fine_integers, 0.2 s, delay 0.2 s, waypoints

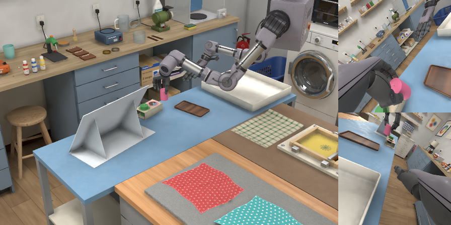R 539 -98 21, -9 9 -99, 60 80 2, 28, tips 55 104 74, 30 141 100, 5 153 101, -20 145 98, -44 122 86. L 583 323 135, -1 -1 -100, -73 69 0, 37, tips 15 -20 124, 23 -72 126, 5 -73 126, -12 -65 122, -32 -66 109. Base. Camera -384 2301 1212, 37 -79 -49, -90 -43 0
53888,-9846,2141,-9616,-28733,-860,2834,5524,10376,7408,2998,14088,10015,500,15333,10141,-2012,14496,9772,-4431,12224,8554,58321,32311,13492,12344,-28753,152,3716,1502,-2002,12445,2269,-7162,12559,500,-7274,12560,-1238,-6517,12191,-3204,-6599,10917,0,0,0

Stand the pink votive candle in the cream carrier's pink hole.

53939,-9813,2133,-9550,-28711,-824,2833,5580,10359,7466,3019,14348,9627,500,15373,10105,-2016,14420,9819,-4433,12228,8511,62677,33639,12865,12629,-28722,13,2246,1635,-3472,12151,2171,-6188,12365,500,-6685,12419,-1256,-6510,12194,-3242,-6578,10916,-3,40,4
